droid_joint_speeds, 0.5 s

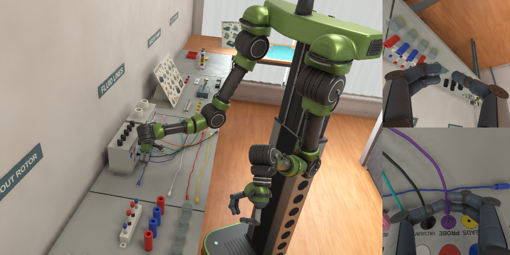R joints 0 18 72 -38 -104 -64, 560 -291 893, 8 -5 -100, 48 88 0, 2, tips 0 -8 125, 12 10 130, -12 11 130. L joints 15 -17 142 -30 -97 -95, 399 337 1088, 47 -6 -88, -16 97 -15, 17, tips 0 18 129, 12 -16 130, -12 -16 130. Torso joints 758. Base. Camera 865 930 1895, -35 -77 -53, -93 37 7

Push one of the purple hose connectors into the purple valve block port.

[0.02, 0.06, -0.10, 0.00, 0.04, 0.01, 1.00, 0.000, 0.000, 0.000, 0.000, 0.000, 0.000, 0.000, 0.000, 0.000, 0.00, 0.00, 0.00, 0.00, 0.00, 0.00, 0.86, 0.000, 0.000, 0.000, 0.000, 0.000, 0.000, 0.000, 0.000, 0.000, 0.000, 0.000, 0.000, 0.000]
